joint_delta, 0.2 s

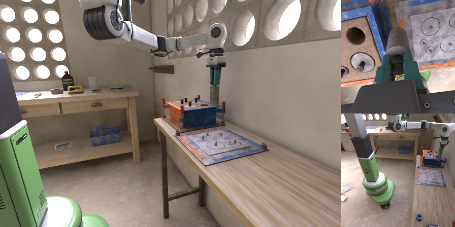R joints -46 81 84 94 -81 -97 -46, 816 -16 249, 0 0 -100, -1 -100 0, 20. Torso joints 495. Base. Camera 304 -742 335, 34 90 -27, 93 -36 -3

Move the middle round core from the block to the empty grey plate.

R575482512501517513424480 B500500500
